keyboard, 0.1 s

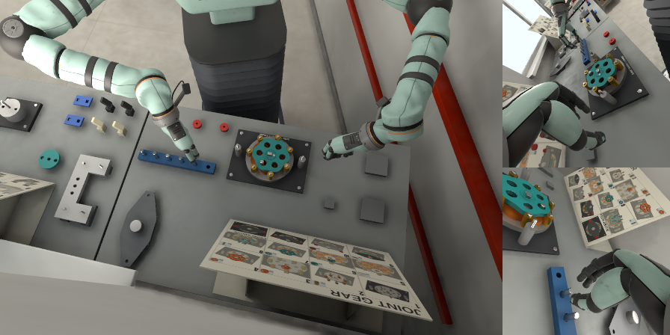R -188 839 372, 1 100 -2, 49 -2 -87, 19, tips 12 24 105, 20 55 106, 6 55 105. L 192 805 341, 0 100 0, 99 0 14, 22, tips 13 -15 104, 13 -63 105, 5 -37 63. Base. Camera 924, -3 93 36, 100 3 0

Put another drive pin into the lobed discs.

R> a19 f3 w2 e3 L> x1
